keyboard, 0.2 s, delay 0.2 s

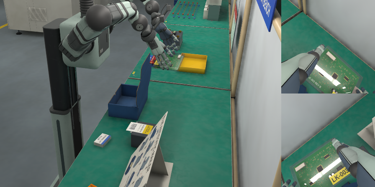R 121 514 1387, 46 47 76, 29 73 -62, 25, tips 47 87 63, 22 121 81, 4 128 86, -15 120 83. L 139 507 1448, 8 46 -89, -54 -73 -42, 24, tips 47 -87 62, 23 -121 82, 4 -127 88, -15 -121 83. Base. Camera 940, 1 47 88, 100 -2 0

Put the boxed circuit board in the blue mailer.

R> d1 s1 x15 ring 1 0 0 L> d1 s1 x4 middle 0 -1 -1 ring 0 -1 -1
